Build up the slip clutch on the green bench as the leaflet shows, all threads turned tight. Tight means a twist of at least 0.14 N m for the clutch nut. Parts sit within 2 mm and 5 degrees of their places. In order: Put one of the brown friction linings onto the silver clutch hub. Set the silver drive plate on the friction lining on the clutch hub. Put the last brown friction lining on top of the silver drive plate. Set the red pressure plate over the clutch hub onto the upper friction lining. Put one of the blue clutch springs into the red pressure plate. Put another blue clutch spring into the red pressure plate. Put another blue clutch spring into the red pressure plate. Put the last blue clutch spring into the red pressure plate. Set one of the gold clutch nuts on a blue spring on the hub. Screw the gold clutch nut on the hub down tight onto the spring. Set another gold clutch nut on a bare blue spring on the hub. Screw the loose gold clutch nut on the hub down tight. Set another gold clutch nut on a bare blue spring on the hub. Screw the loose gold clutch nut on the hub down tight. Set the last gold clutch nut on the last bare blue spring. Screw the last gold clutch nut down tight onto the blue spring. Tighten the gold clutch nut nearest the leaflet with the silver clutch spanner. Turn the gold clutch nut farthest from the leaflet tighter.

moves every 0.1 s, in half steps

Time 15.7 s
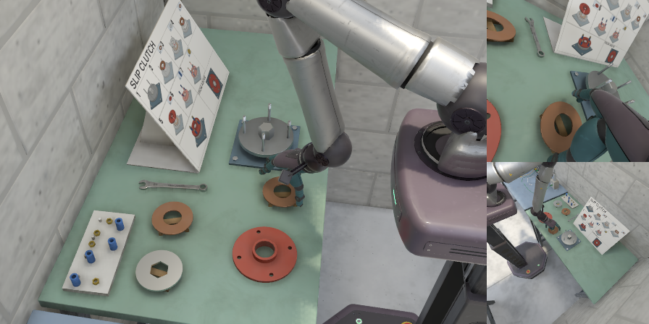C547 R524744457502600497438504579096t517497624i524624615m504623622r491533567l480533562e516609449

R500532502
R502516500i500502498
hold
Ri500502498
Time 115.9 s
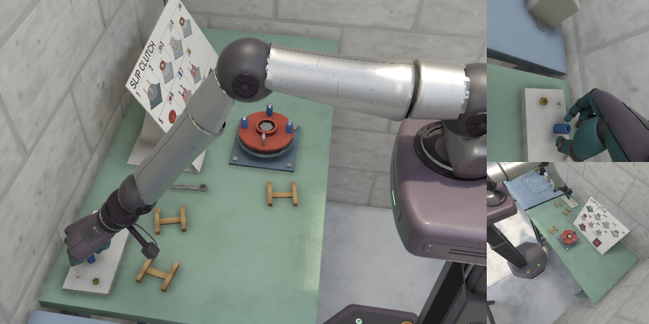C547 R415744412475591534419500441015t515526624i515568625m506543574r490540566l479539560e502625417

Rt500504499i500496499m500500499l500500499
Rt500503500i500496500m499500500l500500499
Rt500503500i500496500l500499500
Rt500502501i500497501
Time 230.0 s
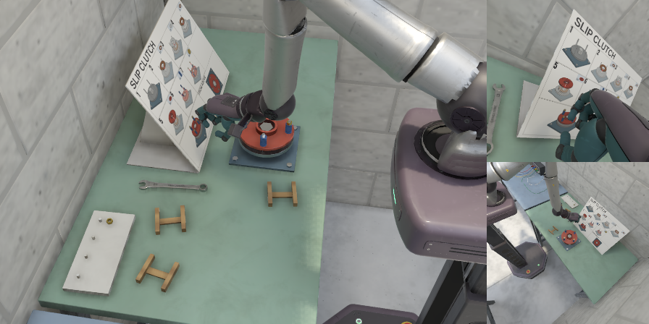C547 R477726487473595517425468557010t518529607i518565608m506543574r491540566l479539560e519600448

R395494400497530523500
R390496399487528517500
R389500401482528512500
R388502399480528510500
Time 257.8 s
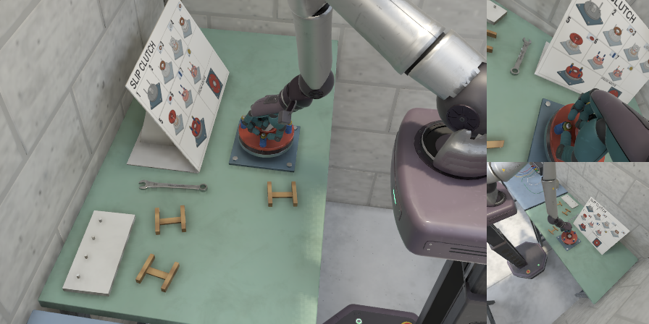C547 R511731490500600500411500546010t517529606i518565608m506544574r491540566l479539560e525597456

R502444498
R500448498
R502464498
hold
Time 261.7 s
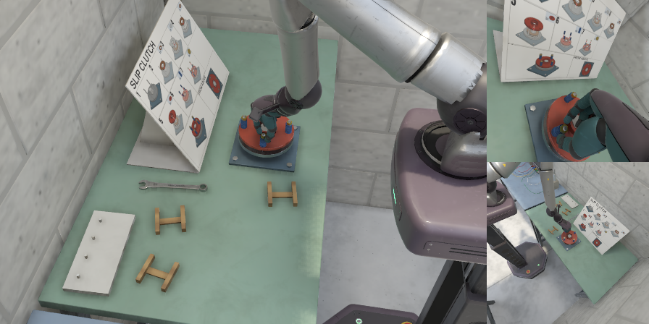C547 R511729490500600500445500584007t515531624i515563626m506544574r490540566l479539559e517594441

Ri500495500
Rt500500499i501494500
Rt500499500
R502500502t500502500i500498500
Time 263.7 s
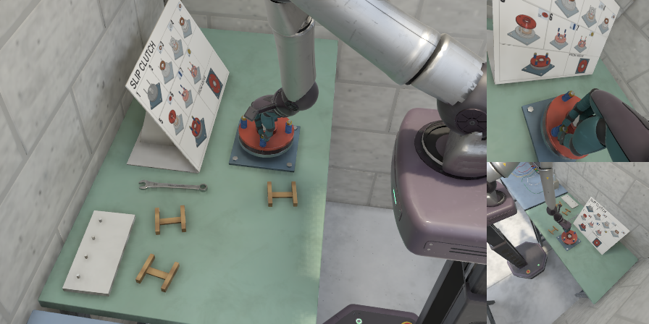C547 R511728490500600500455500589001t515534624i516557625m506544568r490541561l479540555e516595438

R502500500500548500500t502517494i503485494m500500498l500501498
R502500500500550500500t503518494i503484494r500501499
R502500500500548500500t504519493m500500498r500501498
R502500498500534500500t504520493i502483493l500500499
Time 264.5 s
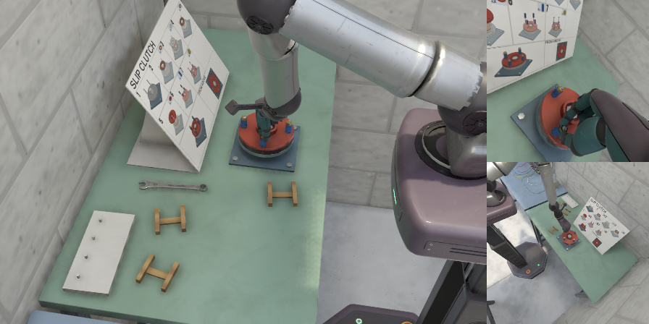C547 R511728489500600500486500599000t512535624i517556625m506544565r490542558l478541553e509599424

Rt508525490i500478489r500501499
hold
Rt510527488i504476488m500501499r500500499l500500499
Rt511529487
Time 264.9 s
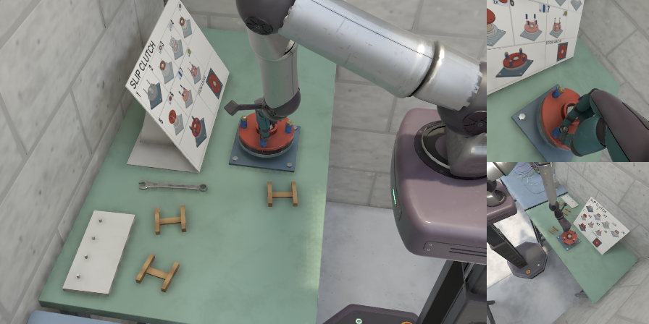C547 R511728489500600500486500599001t512535624i516556625m506545564r490543557l478542552e509599423

Rt511530487i505475488
Ri505474487
hold
hold
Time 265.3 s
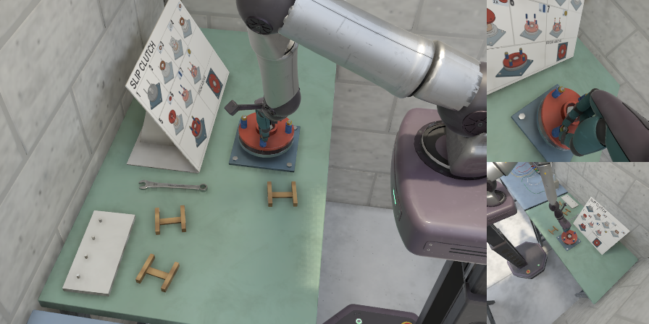C547 R511728489500600500486500599001t513535624i516556625m506545563r490543557l478542551e509599423

hold
R504500499500516500500
R504500499500532500500
R504500499500544500500
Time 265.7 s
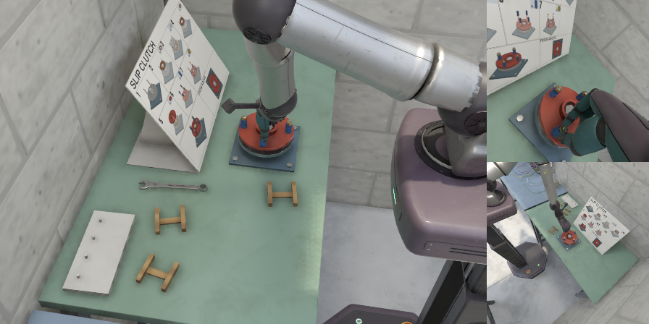C547 R511728490500600500493500600001t514535624i516556625m506545563r490543557l478542551e508600420

R502500500500546500500
R502500500500532500500
R502500500502518500500
hold
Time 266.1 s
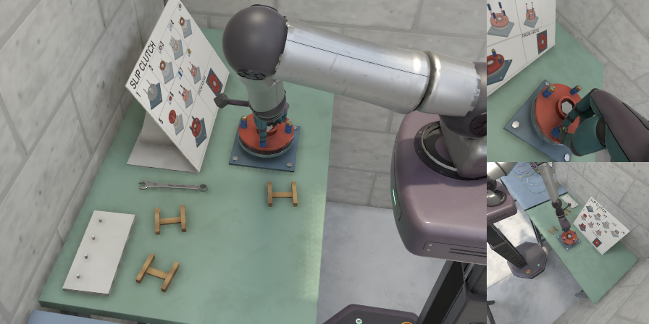C547 R511728489500600500513500599001t513535624i516556625m506545563r490543557l478542551e505607408

R502500500500502500500
hold
Rt510530486m500500499r500501499
hold
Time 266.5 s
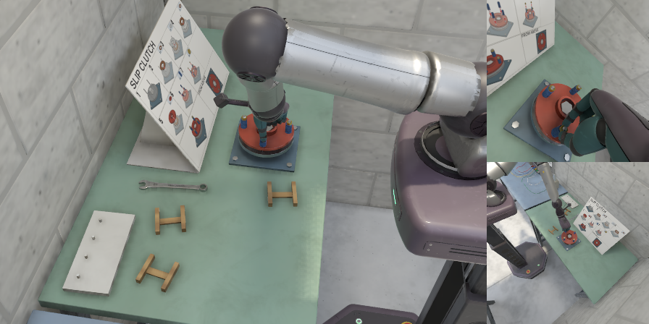C547 R511728489500600500514500599001t514535624i516556625m506545563r490543556l478542551e504607408

hold
R502500500500510500500
R502500500500524500500
R502500500500536500500
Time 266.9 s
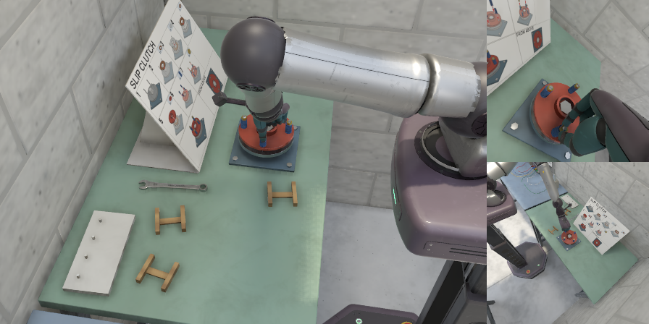C547 R511728489500600500519500598001t514535624i516556625m506545562r490543556l478542551e504610405

R502500500500540500500
R502500500500534500500
hold
hold
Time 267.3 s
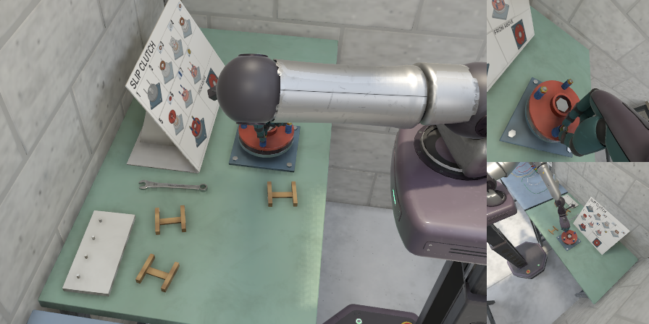C547 R511728489500600500538500593001t514535624i516556625m506545562r490543556l478542551e503618396

hold
hold
Rt511530486
Rt508523491i504480491
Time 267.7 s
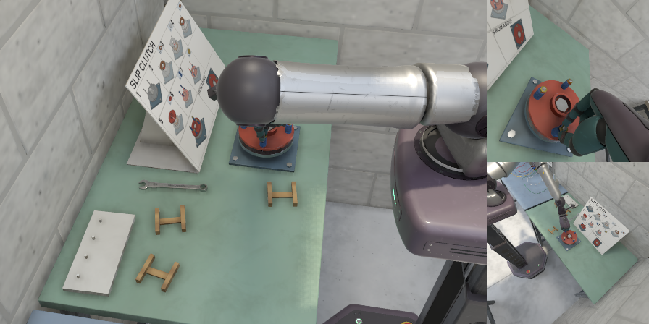C547 R511728489501600500539500592001t515535624i516556625m506545562r490543556l478542551e503619396

Rt502508498i501493498
Rt499499500i500501500
R502500502500498502500t500497500i500503500
R502500502500496500500t500495500i499504500
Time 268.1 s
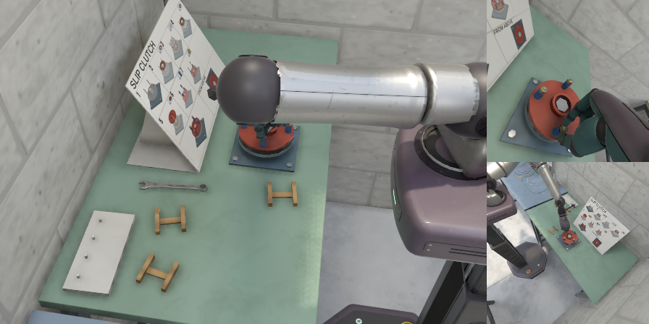C547 R511728489500600500538500592004t514533624i516559626m506545562r490543556l478542551e503619396

R502500502500496500500t501493500i499507500m500499505r500498503l501498502
R502500500500494500500m500499504r500499503l501497503
R502500500500484500500t501498500m500499508r500498507l500498506
R502500502500472500500i500501500m500500504r500499504l500500504
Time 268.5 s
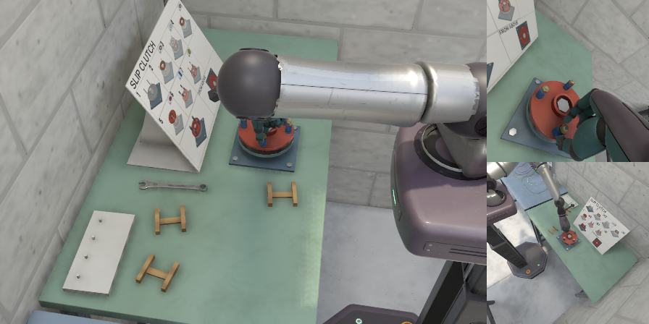C547 R511729489501600500532500595013t515527624i515566626m507544569r490541561l478539556e503617398

R504500501500458500500t500501500m500501504l500500503
R502498502500448500500t500501500m500500502r500500502l500500502
R502498502500440500500m500500502
R500498502500438500500m500500502r500500502l500500502e537428623
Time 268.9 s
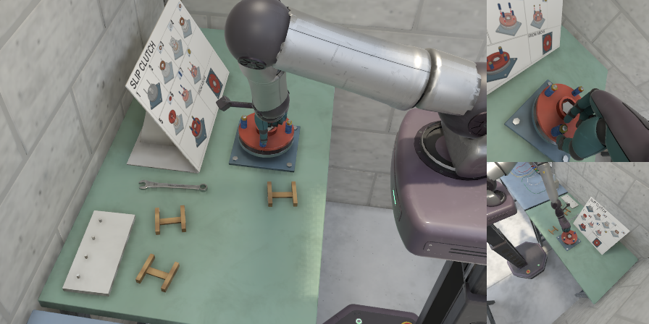C547 R512729489501600500502500600012t515528624i515566626m507544572r490541564l478539558e505605412

R500498502500436502500m500500502r500500502
R498498500500436502500l501500501
R500498498498436502500m500500502
R500498498498438502500r500499501
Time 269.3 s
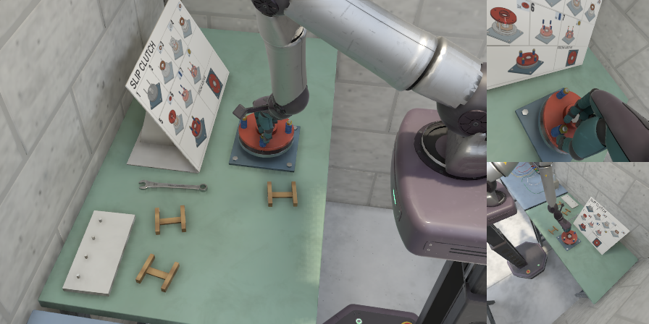C547 R511729490501600501469499595012t515528624i515566626m507544573r490541565l479539559e513596432

R500498498498438502500e543484585
R500500500498438500500
R502500500498444500500
R502500500500450500500
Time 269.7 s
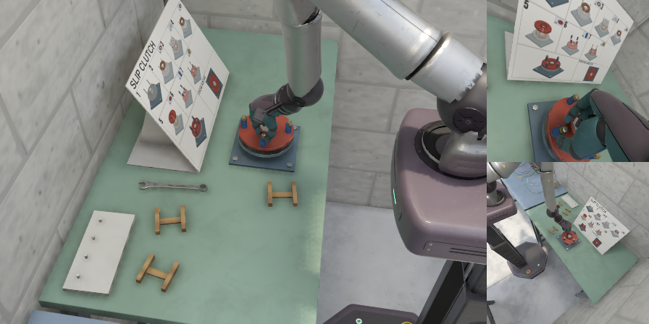C547 R511729490501600500435500576012t515528624i515566626m507544574r490540566l479539559e520594445

R504498499500458500500
R502498498500468500500
R502500500498480500500
R502500500
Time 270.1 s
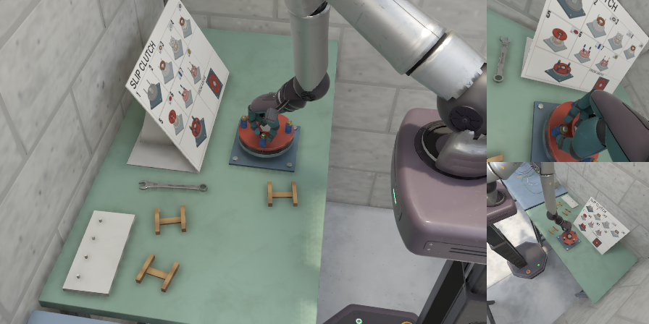C547 R511729490501600500422500563012t515528624i515566626m507544574r490540566l479539559e524593451

hold
hold
hold
R502498500500500502500t500505500i501494500
hold
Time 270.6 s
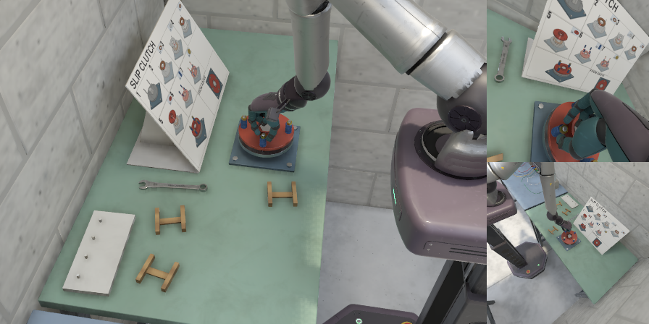C547 R511729490500600500422500562008t515530624i516563626m507544574r490540566l479539559e525593452

Rt500505500i501494500
R502498498t500505500i500494500
Rt500499500i500494500
Rt500509497i501490496m500499499r500500499l500500499
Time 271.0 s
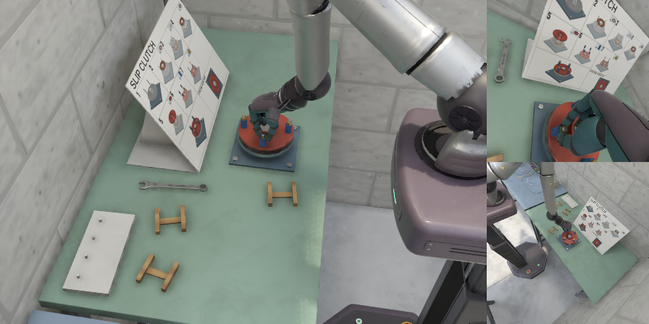C547 R511728490500600500422500562004t515532625i516559627m507544574r490540566l479539559e525593452

Rt502518493i503482492m500500497r500500497l500500498
Rt503527489i505476488l501500497
Ri504478490m500500497r500500497
Rm500500497r500500497l501501497
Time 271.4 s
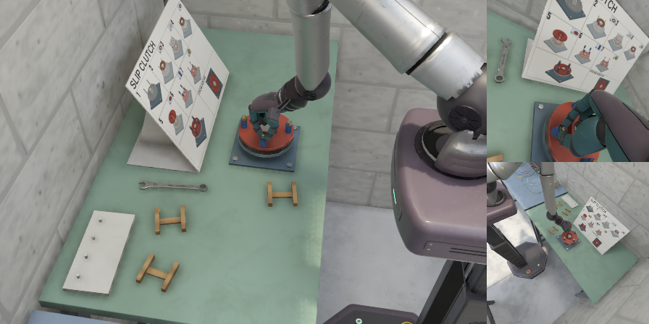C547 R511728490500600500422500562001t515534624i516556625m507544571r490540563l479539557e525593452

Rm500500497r500500497
Rm500500497r500500497l500500498
Ri503477489m500500497r500500497l500500498
hold
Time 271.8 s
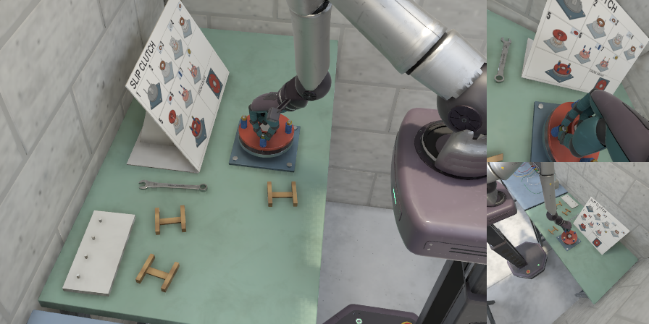C547 R511728490500600500422500562001t515534624i517556625m507544567r491540559l479540554e525593452

Rm500500497r500501498l500501498
hold
Rm500500497r499501498l500501498
hold
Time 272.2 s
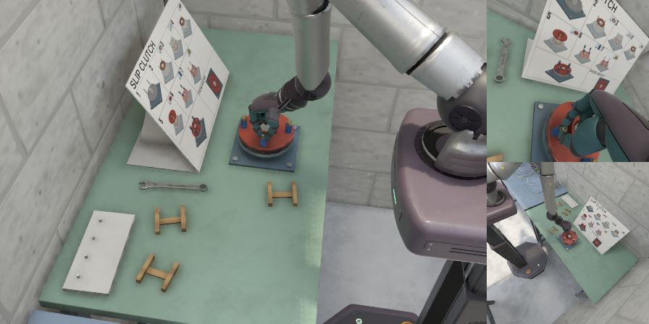C547 R511728490500600500422500562001t515534624i517556625m507544565r491541558l479541552e525593452

hold
R502500500500510500500t504524490m500501499r500502499l500501499
R502500500500526500500
R502500498500540500500
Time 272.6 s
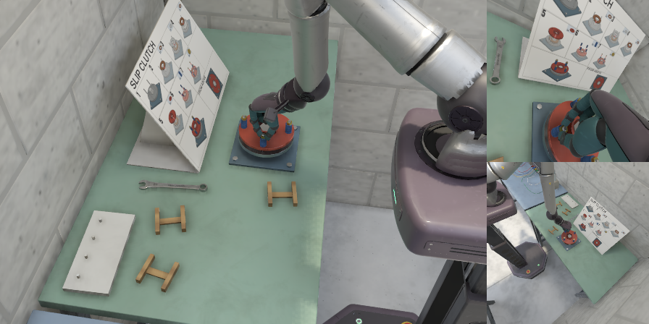C547 R511728490500600500427500569001t514534624i518556625m507545563r490542556l478542551e524593451

R502498498500546500500
R503498497500548500500
R504500499500550500500t507525490
R504500499500540500500
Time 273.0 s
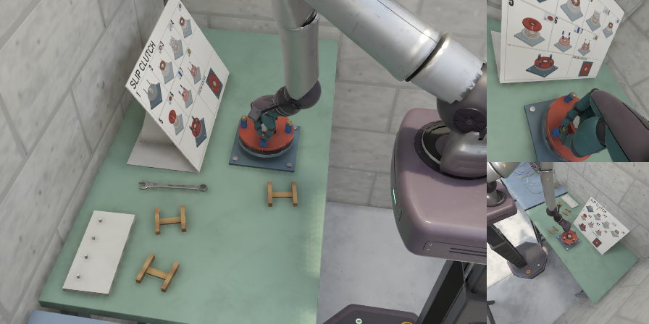C547 R511728490499600500450500586000t511535623i518556625m507545563r490542556l478542550e519594443

Rt510524490
hold
hold
hold
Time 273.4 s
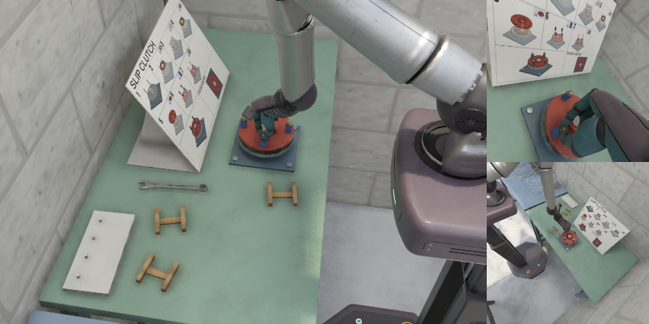C547 R511728490499600500455499590000t511535623i518556625m507545563r490542556l478542550e517594439

hold
Rt512526489i503476489
Rt512528488i503475488
hold
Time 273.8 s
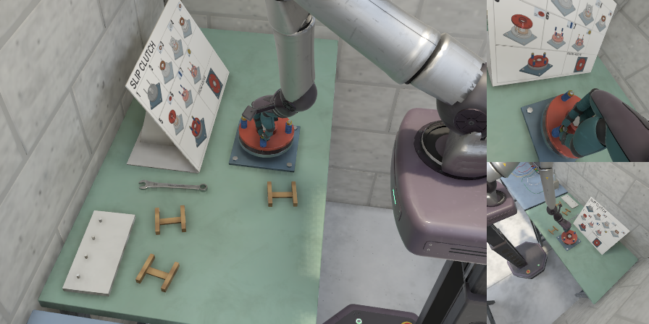C547 R511728490499600500455500589001t512535623i517556625m507545563r490542556l478542550e517594439

Rt512528487
hold
hold
hold
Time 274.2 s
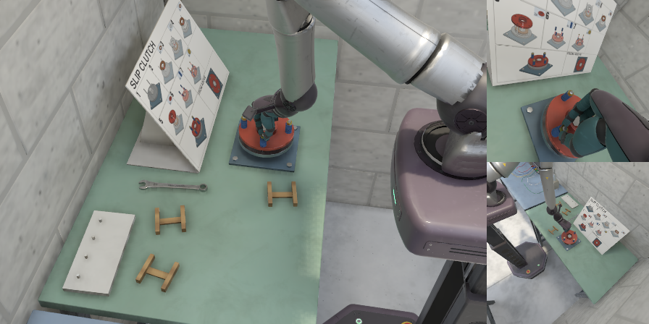C547 R511728489500600500455500589001t514535623i516556625m507545563r490542556l478542550e517594439

R502500500500512500500
R502500500500522500500
R502498500500530500500
R502498500500530500500
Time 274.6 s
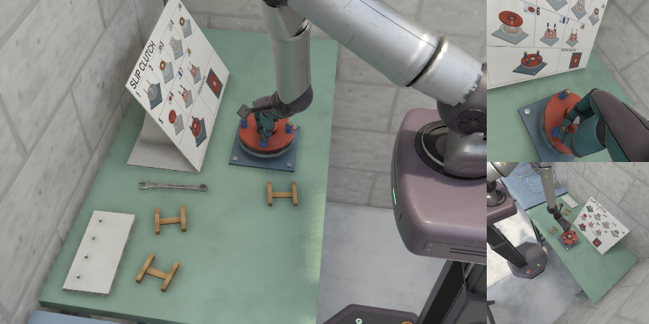C547 R511728490500600500466500594001t514535624i517556625m507545563r490542556l478542550e515595436

R502500500500522500500
hold
hold
hold
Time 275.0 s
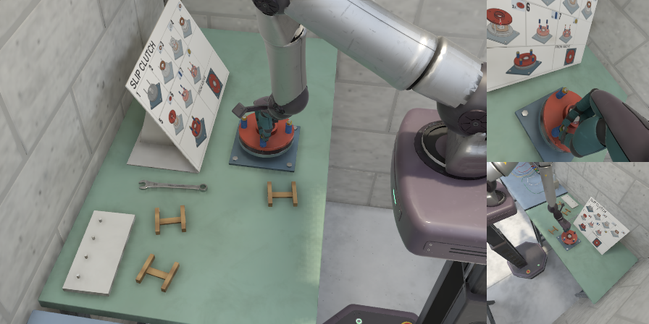C547 R511728489500600500473500596001t514535624i516556625m507545563r490542556l478542550e513596432

Rt512528487
hold
hold
hold
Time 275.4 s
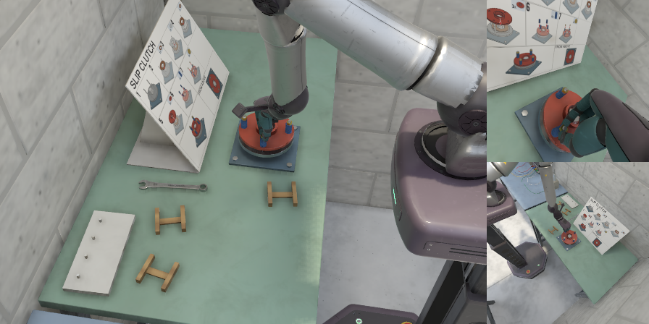C547 R511728489500600500473500596001t515535624i516556625m507545563r490542556l478542550e513596432

hold
R502500502
hold
hold
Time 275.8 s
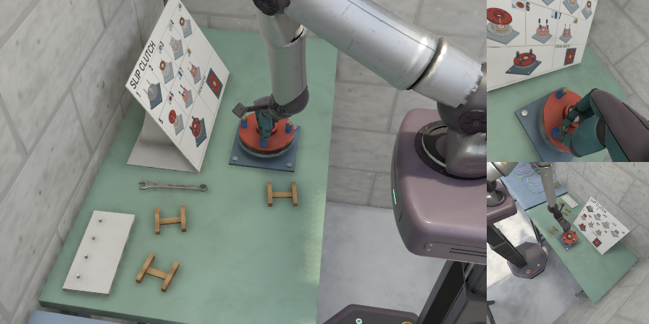C547 R511728490500600500473500596001t516535624i516556625m507545563r490542556l478542550e513596432

hold
R502500500500512500500
R502500500500524500500
R502500500500534500500
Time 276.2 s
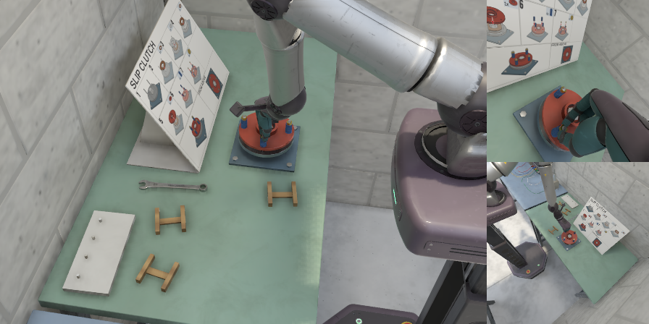C547 R512728490500600500480500598001t516535624i516556625m507545563r490542556l478542550e512596429

R502500500500534500500
R500500500500524500500
hold
hold
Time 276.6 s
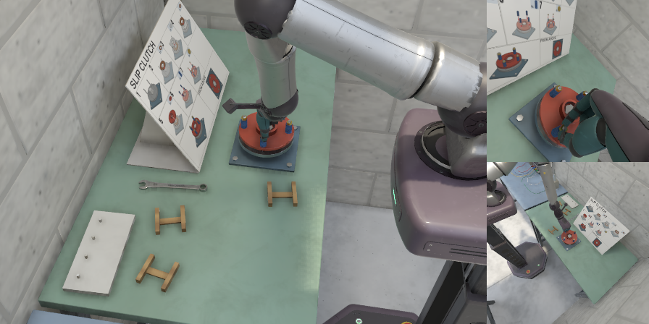C547 R511728489500600500493500600001t516535624i516556625m507545563r490542556l478542550e509599422

hold
hold
R502500502500504500500
R502500502500512500500
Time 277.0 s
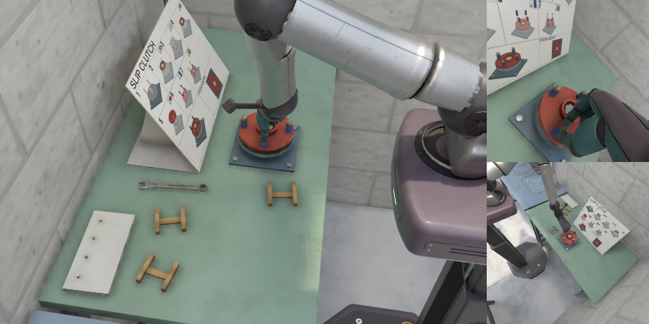C547 R511728489500600500493500600001t516535624i516556625m507545563r490542556l478542550e508600421

R502500502500522500500
R502500500500530500500
R502500500500532500500
hold
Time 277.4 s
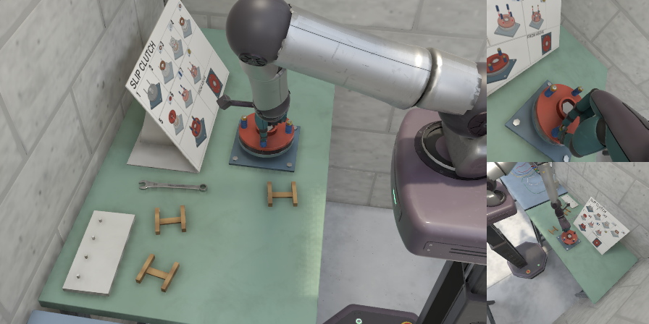C547 R511728489500600500510500600001t515535624i516556625m507545563r490542556l478542550e506604413

R502500500500512500500
hold
R502500502
hold
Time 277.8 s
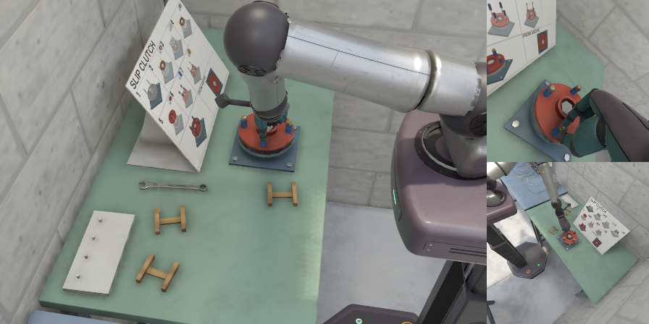C547 R512728489500600500513500599001t515535624i516556625m507545563r490542556l478542550e505606409

hold
hold
R502500502500510500500
R500500502500518500500
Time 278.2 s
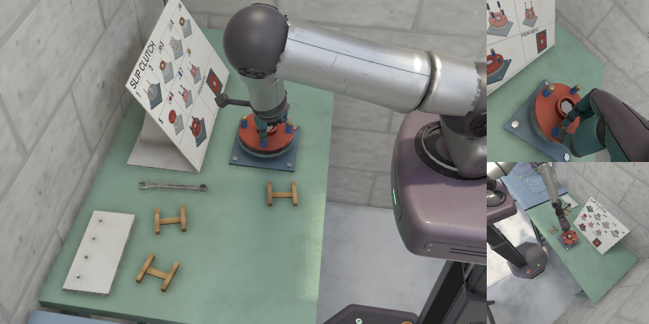C547 R512728489500600500514500599001t516535624i516556625m507545563r490542556l478542550e505607409

R500500500500524500500
R500500500500526502500
hold
R502500500500510500500
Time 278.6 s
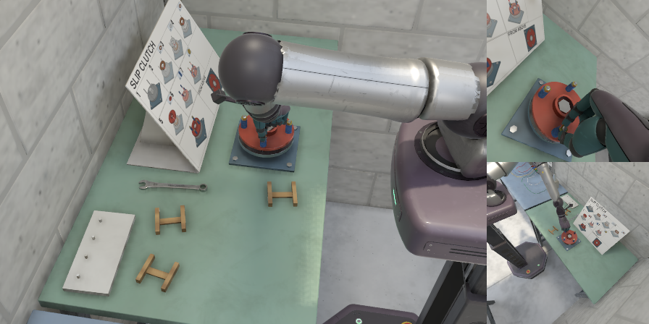C547 R511728489499600500527500596001t515535624i516557625m507545563r490542556l478542550e503613401

hold
hold
hold
hold
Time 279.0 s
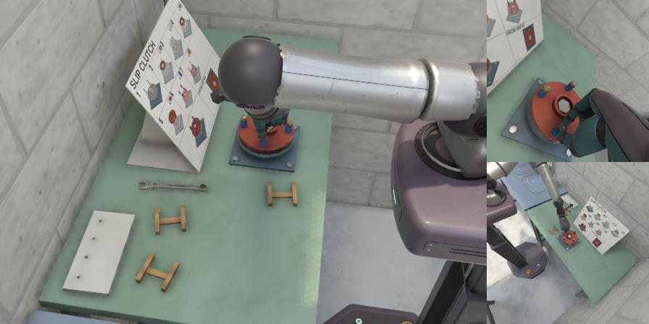C547 R512728489500600500528500596001t515535624i516557625m507545563r490542556l478542550e503614400

R502500502500514500500
R502500502500524500500
R502500502500524500500
hold
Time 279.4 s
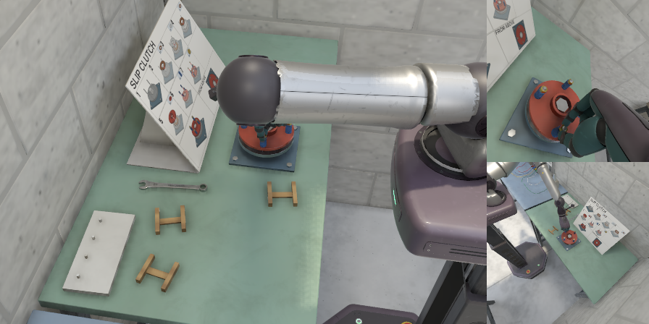C547 R512728489500600500537500593001t515535624i516557625m507545563r490542556l478542550e503619396

R502500502
hold
hold
hold
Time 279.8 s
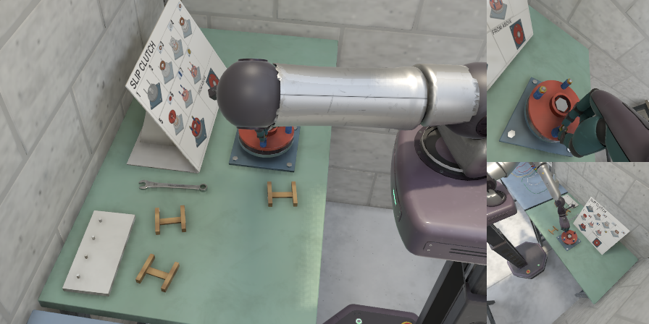C547 R512728489500600500539500592001t515535624i516556625m507545563r490542556l478542550e503620395

R502500502500500500500t507518494i503484494
R502500502500498500500t501503499i500497499
Rt500498500i499502500
R500500502500496500500t500496500i499504500
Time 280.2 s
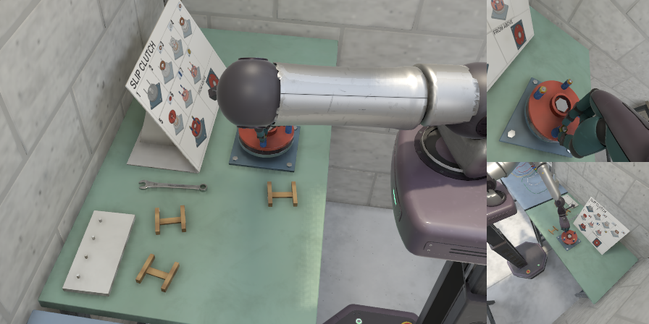C547 R511728489500600500538500593004t515533624i516558626m507545563r490542556l478542550e503619396

Rt501494500i499507500m500500502r500499502l500499501
R502500500500494500500t501494500i499508499m500501504r500497503l501497503
R504500499500486502500t500497500i499505500m500500505r500498506l500499504
R504500501500474502500i499502500m499498508l501498504
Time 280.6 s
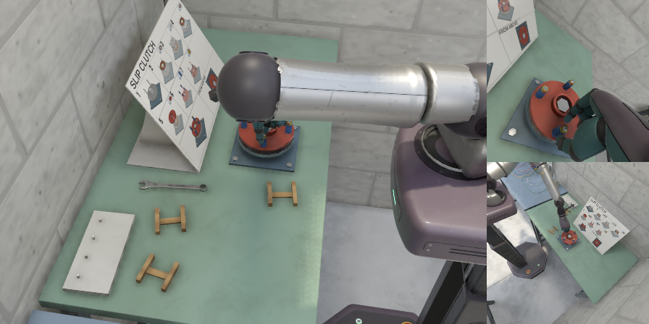C547 R511729489500600500533500595013t515527624i516566625m507545567r490540560l478540554e503618397

R504500501500460500500t500501500r500500503l500499505
R503500503500448500500m500500503r500500502
R502498502500442500500m500500502r500500502l500500503
R500498502500438500500m500500502r500500502
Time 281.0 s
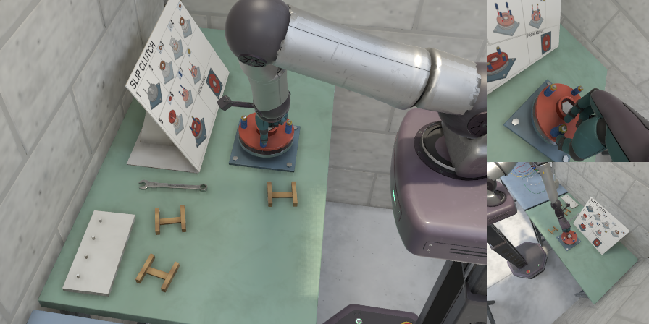C547 R512729490500600500508500600012t515528624i515566625m506544572r490540563l478539558e506605413

R498496500500438500500m500500502r500500502l501500502
R498498500500438502500r500500502
R498498498500438502500m500500501
R500498498498438502500
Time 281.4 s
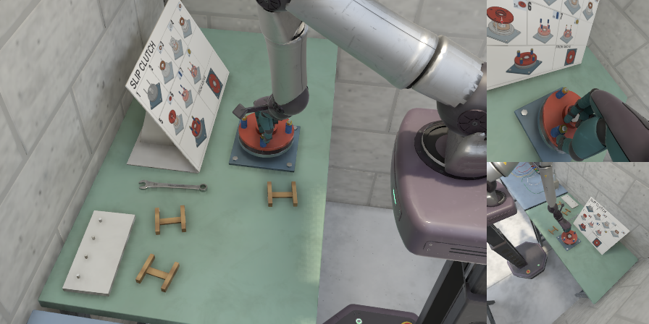C547 R511729490501600501467499594011t515528624i515566625m506543574r490540566l479539560e514595433

R500498498498438502500
R502498500498440500500e547486578
R504500499500444500500
R502500500500450500500
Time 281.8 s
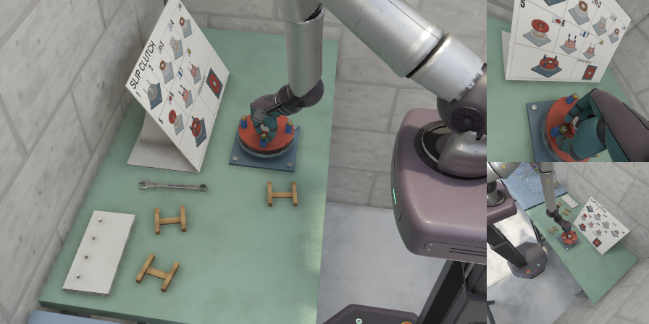C547 R511729490500600501437500577011t515528624i515566625m506543574r490540566l479539560e521593447

R502500500500460502500
R502498500500470502500
R504498499500482500500
hold
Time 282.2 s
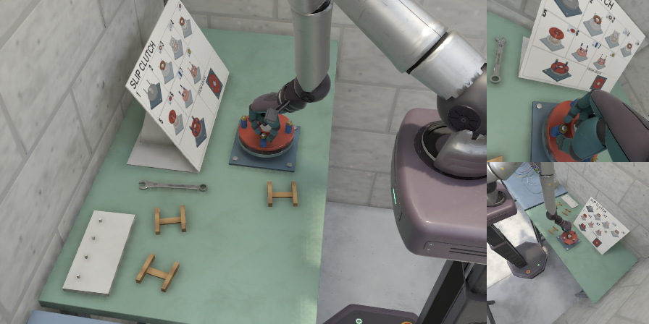C547 R511729490500600501425499566011t515528624i515566625m506543574r490540566l479539560e526592453

hold
hold
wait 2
R500500500498486500500t499503500i500495500
R500500498498474500500
